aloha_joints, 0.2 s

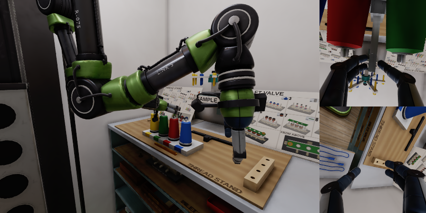R joints 58 -6 124 -14 -111 -92, 298 -496 178, 45 14 -88, 75 48 46, 55, tips 0 -37 145, 12 36 146, -12 36 147. L joints -61 9 81 -72 -99 -10, 505 -101 167, 93 -5 -37, 5 100 -2, 22, tips 0 20 145, 12 -20 146, -12 -19 147. Torso joints 757. Base. Camera -43 -630 327, 63 75 -18, 76 -64 -1
[-1.059, 0.149, 1.411, -1.261, -1.729, -0.176, 0.17, 0.000, 0.020, 0.145, 0.012, -0.020, 0.146, -0.012, -0.019, 0.147, 1.016, -0.104, 2.158, -0.237, -1.941, -1.614, 0.44, 0.000, -0.037, 0.145, 0.012, 0.036, 0.146, -0.012, 0.036, 0.147, 0.757, 0.000, 0.000, 0.000]

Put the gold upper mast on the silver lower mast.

[-1.096, 0.112, 1.489, -1.259, -1.775, -0.209, 0.22, 0.000, 0.023, 0.145, 0.012, -0.022, 0.146, -0.012, -0.022, 0.147, 1.016, -0.104, 2.159, -0.238, -1.941, -1.615, 0.44, 0.000, -0.037, 0.145, 0.012, 0.036, 0.146, -0.012, 0.036, 0.147, 0.757, 0.000, 0.000, 0.000]
